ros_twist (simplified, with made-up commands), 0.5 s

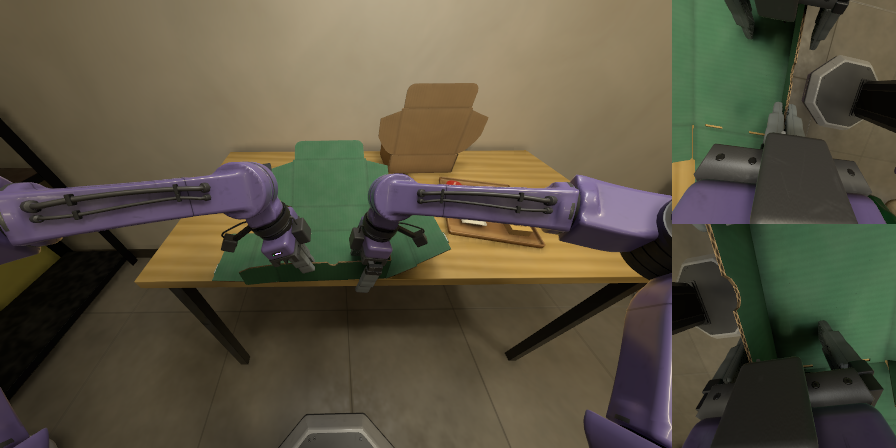R 444 -63 18, -2 21 -98, 100 5 -1, 93. L 419 55 71, 5 -34 -94, -100 -2 -4, 7. Base. Head -1 43. Camera 129 -1 455, 73 -1 -68, -2 -100 0

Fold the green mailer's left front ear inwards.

right_twist: {linear: {x: 0.000, y: 0.000, z: 0.000}, angular: {x: 0.00, y: 0.00, z: 0.00}}
right_gripper: {position: 0.094}
left_twist: {linear: {x: 0.033, y: 0.066, z: -0.002}, angular: {x: 0.25, y: 0.16, z: -0.01}}
left_gripper: {position: 0.094}
cmd_vel: {linear: {x: 0.000, y: 0.000}, angular: {z: 0.000}}
head: {pan: 0.00, tilt: 0.00}
